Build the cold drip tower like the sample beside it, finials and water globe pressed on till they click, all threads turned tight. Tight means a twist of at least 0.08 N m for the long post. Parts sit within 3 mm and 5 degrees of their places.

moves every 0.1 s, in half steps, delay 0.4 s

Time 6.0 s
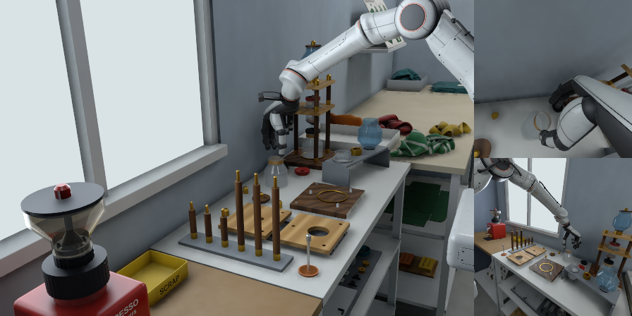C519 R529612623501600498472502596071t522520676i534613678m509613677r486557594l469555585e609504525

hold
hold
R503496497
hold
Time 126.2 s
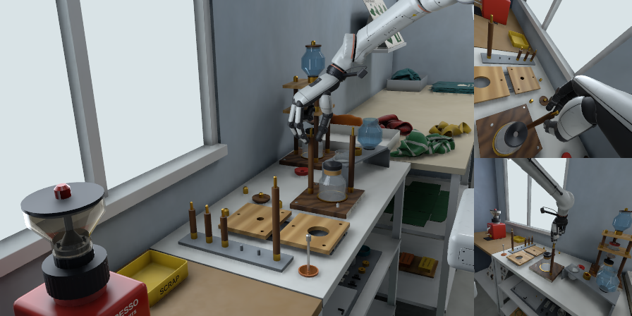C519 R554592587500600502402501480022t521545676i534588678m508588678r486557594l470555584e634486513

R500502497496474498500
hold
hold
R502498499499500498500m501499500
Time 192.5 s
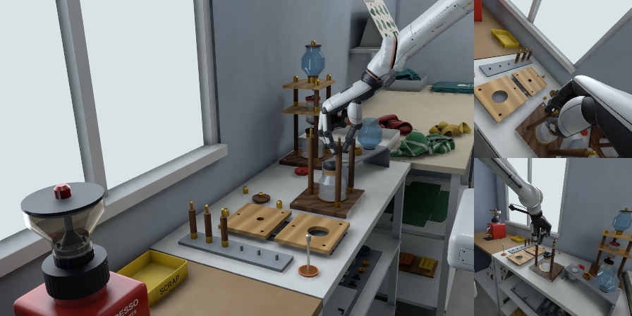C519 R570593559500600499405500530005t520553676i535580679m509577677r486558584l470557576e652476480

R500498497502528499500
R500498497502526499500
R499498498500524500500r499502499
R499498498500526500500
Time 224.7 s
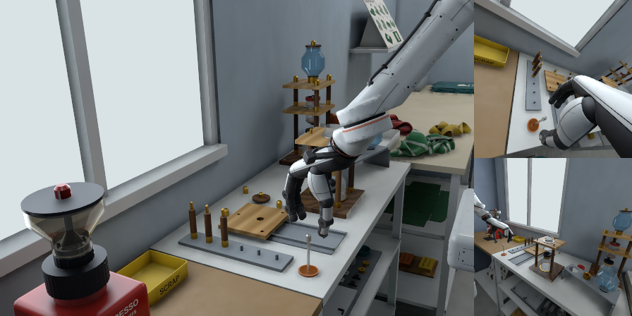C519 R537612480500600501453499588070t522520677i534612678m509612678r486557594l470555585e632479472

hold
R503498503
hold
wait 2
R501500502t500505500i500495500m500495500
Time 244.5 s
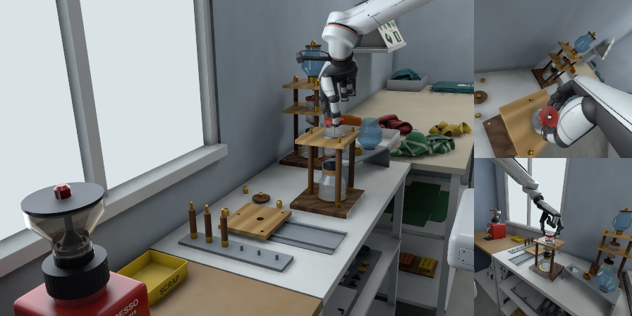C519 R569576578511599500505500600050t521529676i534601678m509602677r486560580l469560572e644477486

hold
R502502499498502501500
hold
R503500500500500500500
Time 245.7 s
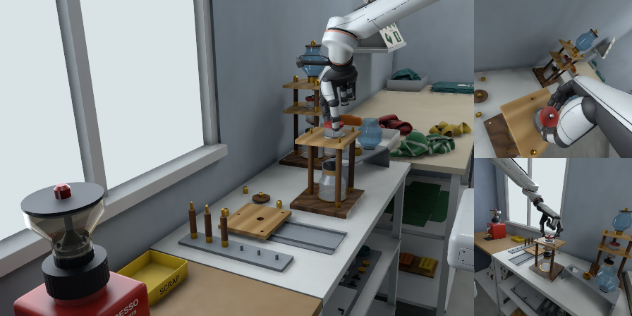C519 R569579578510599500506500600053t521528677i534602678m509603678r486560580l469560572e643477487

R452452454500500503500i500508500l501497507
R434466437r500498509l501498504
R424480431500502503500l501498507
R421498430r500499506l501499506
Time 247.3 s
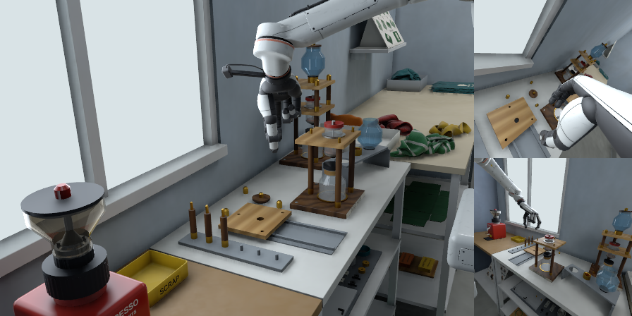C519 R519580534505600500509499600072t521520677i534613678m509613678r485557594l470556584e618484485

R430560454499500506500
R431562456499500506500
R437560461499500506500
R460554476
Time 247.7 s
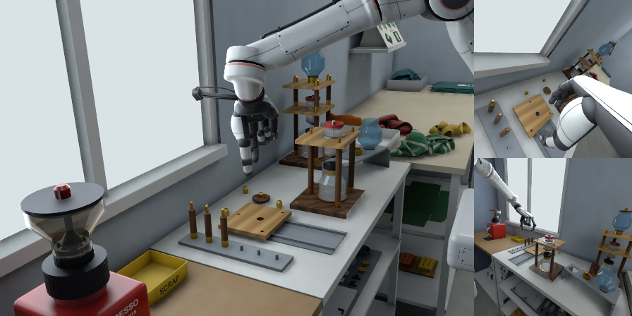C519 R502590520504600501510499600072t521520677i534613678m509613678r485557594l470556584e602493481

R484546493498500504500
R497526500
hold
hold
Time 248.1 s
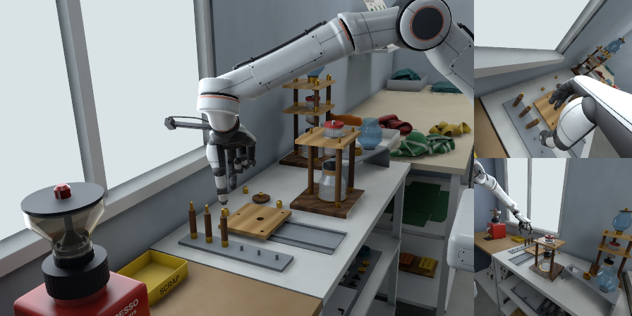C519 R487604511502600501510499599072t521520677i534613678m509613678r485557594l470556584e588506478

hold
hold
hold
R503496503
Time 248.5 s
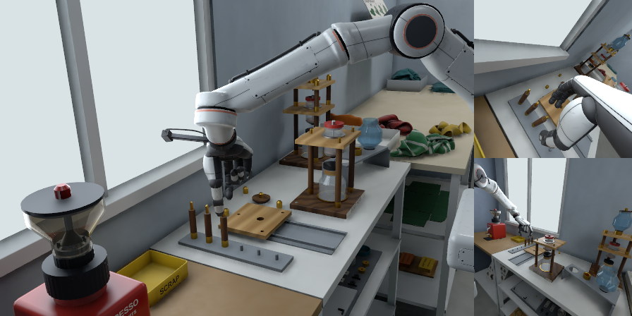C519 R486609510500600500510500599072t521520677i534613678m509613678r485557594l470556584e585509477

R504496505
hold
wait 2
R503502500t500505500i500495500m500495500
R503508500
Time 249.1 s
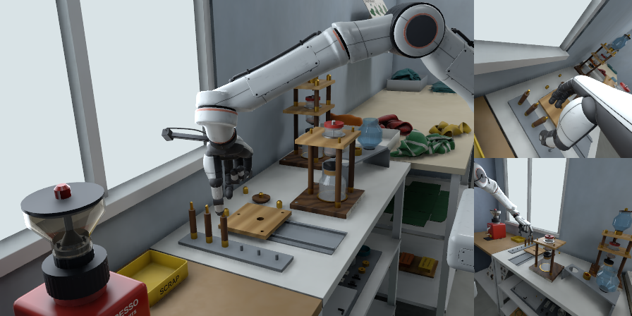C519 R486609510500600500510500599072t521520677i534613678m509613678r485557594l470556584e585509478

R503512500t500505500i500495500
R503512500t500504500i500495500m500495500
R503512500t500504500i500495500
R503512500t500504500i500495500m500496500
R503512500t500504500i500495500m500496500
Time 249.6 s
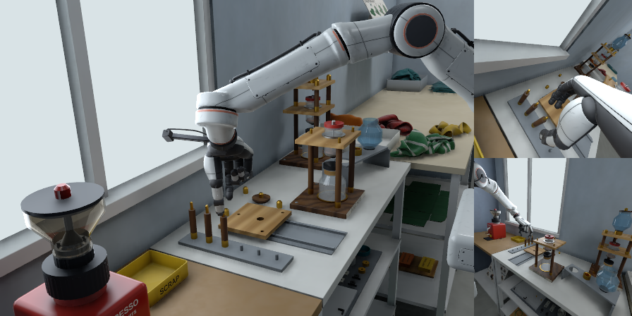C519 R486610510500600500510500599065t522523677i534609678m509609678r485557594l470556584e585509478

R503512500t500504500i500495500m500496500
R503510500t500504500i500495500m500496500
R501510502t499504500i500495500m500496500
R504510502t499505500i500495500m500496500
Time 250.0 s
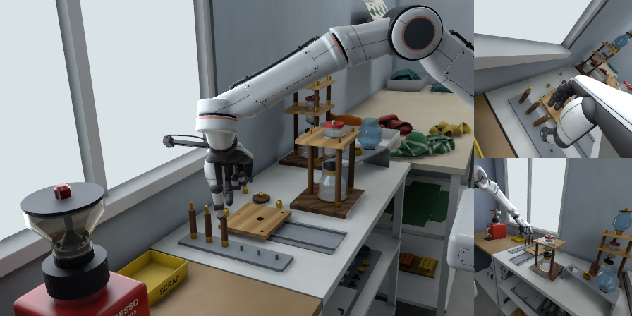C519 R486613510500600500510500599055t522528677i534603678m509605678r485557594l470556584e584510478

R504510502t500505500i500495500m500496500
R503508500t500505500i500495500m500496500
R503510500t500505500i500495500m500496500
R503510500t500505500i500495500m500496500
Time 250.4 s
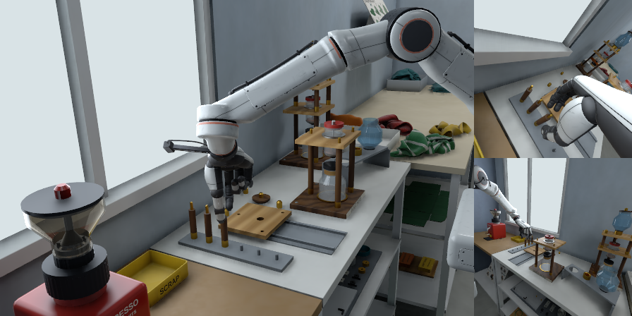C519 R486616510500600500510500599044t522532677i534597678m509599678r485557594l470556584e583511478

R503508500t500505500i500495500m500496500
R501506502t500505500i500495500m500496500
R503504500t500505500i500495500m500496500
Rt500505500i500495500m500496500
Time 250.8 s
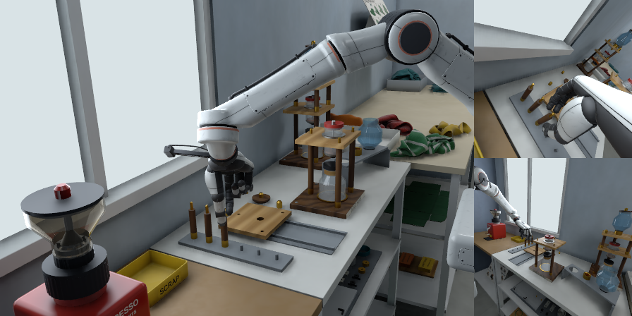C519 R486619510500600500510500599033t521538677i534590678m509594678r485557594l470556584e583512478

Rt500505500i500495500m500496500
Rt500505500i500495500m500496500
Rt500505500i500494500m500496500
Rt500505500i500494500m500496501
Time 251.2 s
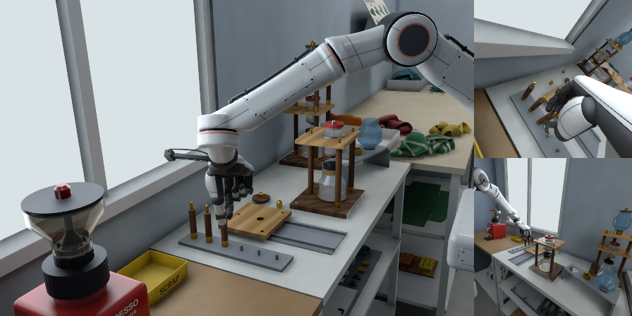C519 R486621510500600500510500599021t522544677i534584678m509589678r485557594l470556584e582513478

Rt500501499i500499499m499500500
R501494502t500506498i499498499m500498499r500500499l501500499
R503476500t501511496i498496498m500496497r500500496l501500496
R507454502t501514496i498494498m500494497
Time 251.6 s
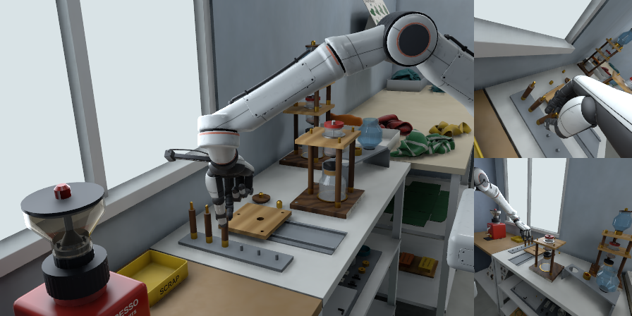C519 R486621510500600500510500599010t522550677i534578678m509584678r485557594l470556584e582513478

R523438507r500500496l501501496
R547434514i499493497m500493497r500500496l501501496
R570440520r500501496
R587448525i499494498r500501496l500501497
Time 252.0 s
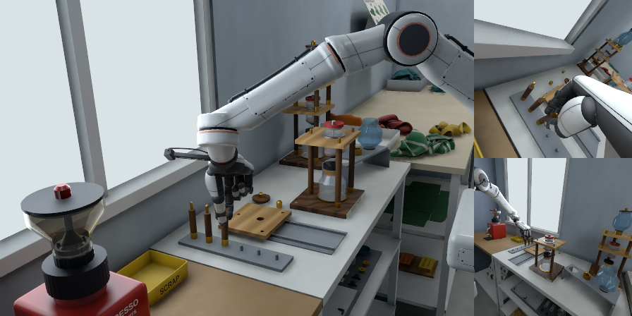C519 R486619510500600500510500599007t522552676i534577678m509584678r486557592l470556583e583512478

R593454526i499496499r500501496l500501497
R594454527
R593452530r500501496l500501497
R592450534
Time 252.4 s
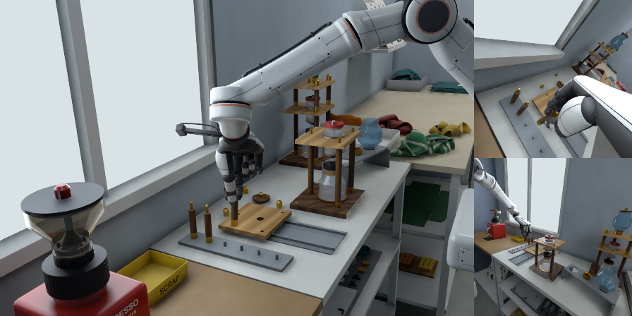C519 R495606513500600500510500599005t522553676i534575677m509584678r486557587l470557578e593501479

R590448538
R588448542m499492497r499502498l500501499
R585446545500502497500
R583444549
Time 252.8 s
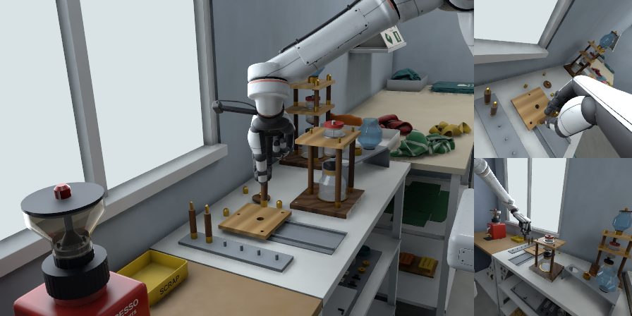C519 R515596519499600500510500599005t522553676i534575678m509584678r486558582l469558575e611487481

R579444550
R578444553
R577442554502502499500
R577444554
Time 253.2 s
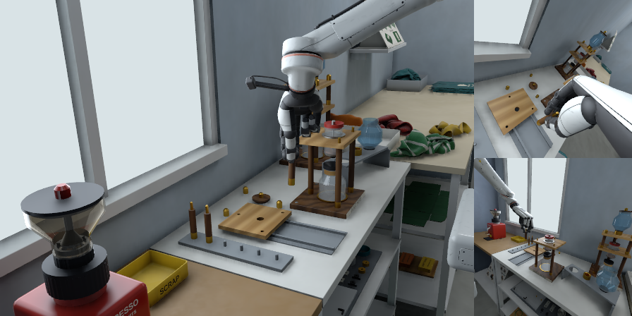C519 R534585528499600500511500599005t522553676i534575678m509584678r486560580l469559573e630480482

R578442555
R577444554502502496500
R572446555
R572450560
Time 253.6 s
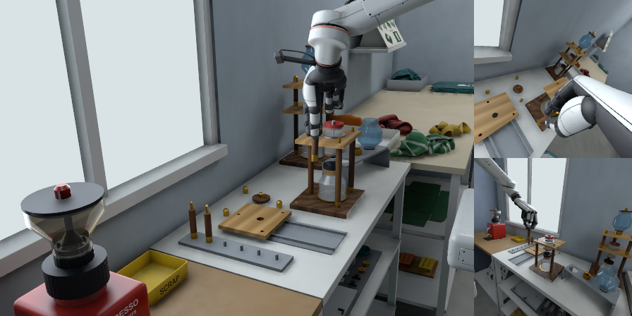C519 R550573540499600499511501599004t522553676i534574678m508584678r485560580l469560572e647477480

R568458571502502499500
R561470579
R551484592502502499500
R541498598
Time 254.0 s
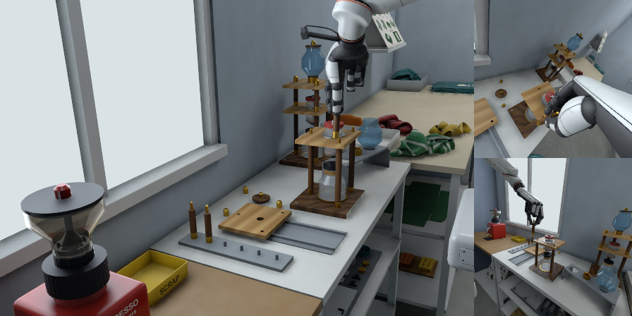C519 R565562550499600500512501599004t522553676i534574678m508584678r485560580l469560572e660477475

R535510600503504497500
R530518591
R517532556
R506540521503502500500
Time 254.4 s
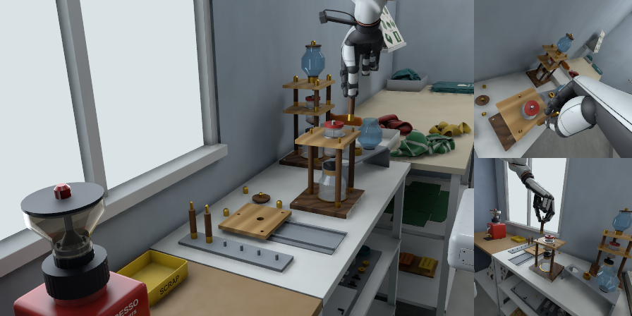C519 R580554569499600499513501599004t522553676i534574678m508584678r485560580l469560572e662477472

R501526502
hold
hold
hold
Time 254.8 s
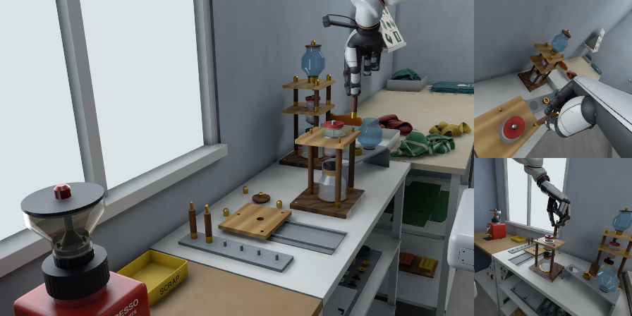C519 R586558587500600498514502599004t522553676i534574678m508584678r485560580l469560572e654476478

R500500500
Rt500511497m500491496r500501499
R499500498
R499502498
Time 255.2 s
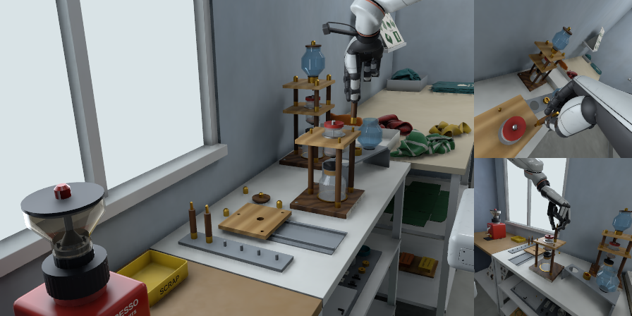C519 R586562587500600500515500599004t522553676i534574678m508584678r485560580l469560572e654476478

hold
hold
hold
R502500496
R502502493
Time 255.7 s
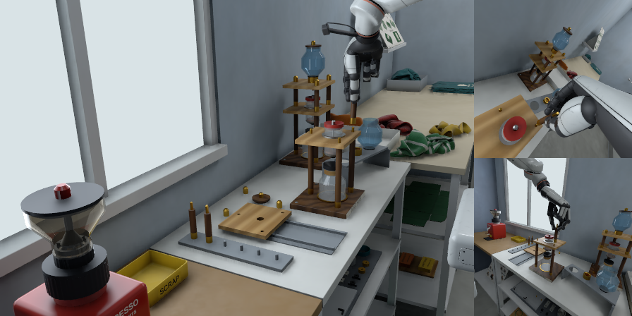C519 R586562587500600500515500599004t522553676i534574678m509584678r486561579l469560572e654476479

R502504493
R502504496
R502502499
hold
hold
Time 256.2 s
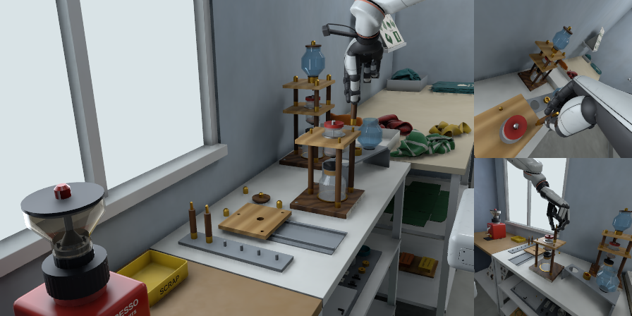C519 R586563586500600500515500599004t522553676i534574678m509584678r486561579l469560572e654476478

R501500502
hold
R500504500
R502506499
R502508499
R500508500
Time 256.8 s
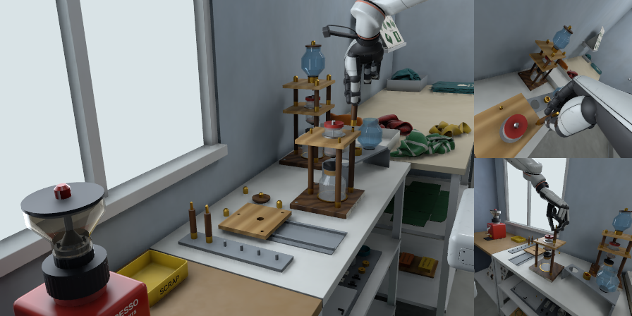C519 R586563586500600500515500599004t522553676i534574678m509584678r486561579l469560572e654476478

R500510500
R499512498
R499512498
R499510498
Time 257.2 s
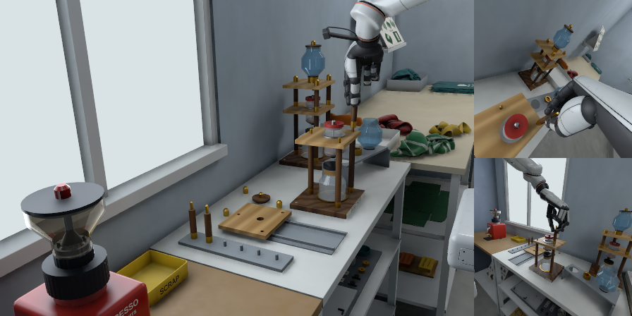C519 R586565586500600500515500599004t522553676i534574678m509584678r486561579l469560572e654476478

R499504498t500509497i499498499r500501500
Rt499507498i499499500m500493497
hold
hold
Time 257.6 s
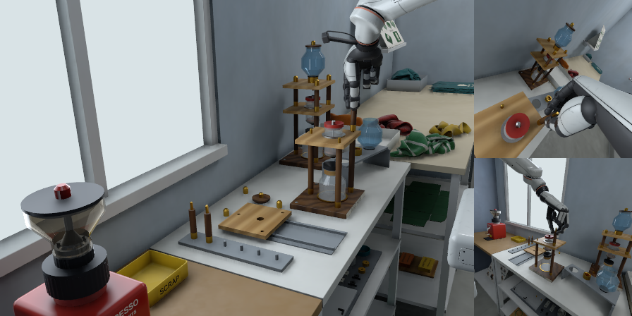C519 R585568586500600500515500599004t522553676i534574678m509584678r486561579l469560572e653476479

hold
R500500500t500506498i500499499m500495497
R500502500t500502499i500500499m500498499
R502500499t500499500i500501500m500501500
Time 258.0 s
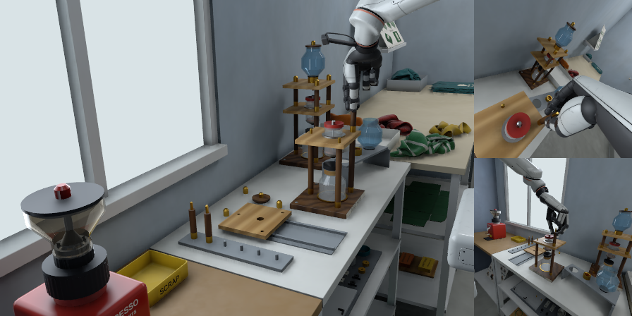C519 R585568586500600500515500599005t521553677i533575678m509584678r486561579l469560572e653476479

R502496499i500502500m500501500
R502482499t500498500i500502500m500502500
R502466499t500498500i500503500m500502500
R502452499t500494500i500508501m500505500r500499502l500499502
R497448497t500490500i500515501m500511500r500500505l500500504
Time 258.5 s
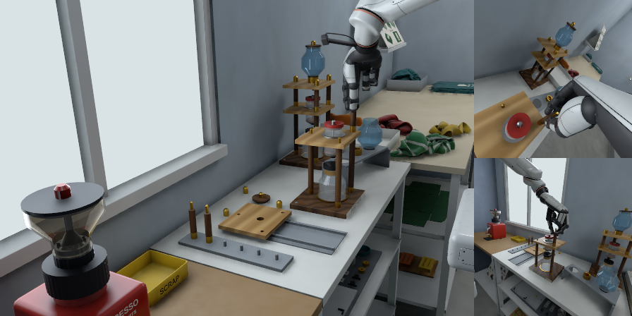C519 R585568586500600500515500599007t521552676i534575677m509585678r486561579l469560572e653476479

R477446485t500487500i500518500m500514500r500498505l500498505
R455448470m500509500r500497509l502497508
R434462453m500502500
R421480443m500497500r500501505l501499505
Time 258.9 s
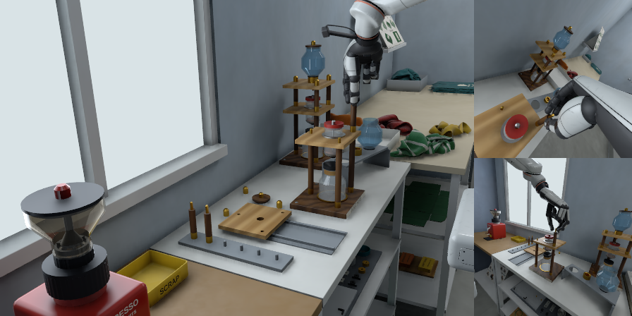C519 R585562586500600500515500599014t521548677i534580678m509588678r486561580l469559573e654476478

R415494440r500500503
R415500440r500500503l500500502
R415508440498500501500
R415518440498502501500r500499501
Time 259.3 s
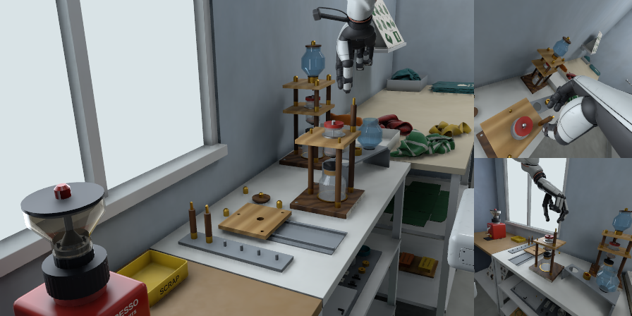C519 R576551580500600500515500599041t521536677i534597678m509600678r486558590l470556581e654476478

R417530441r500499501
R419536444
R421540443
R422540445
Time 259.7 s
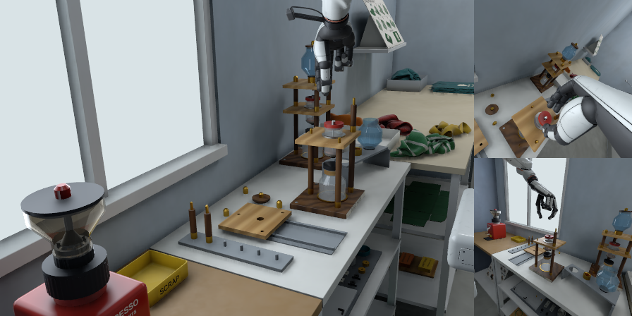C519 R558551567500600501515499599040t521535677i534597678m509597678r486558593l469556584e648477482

R422540445
R423540446498500501500
R423542446
R426542449
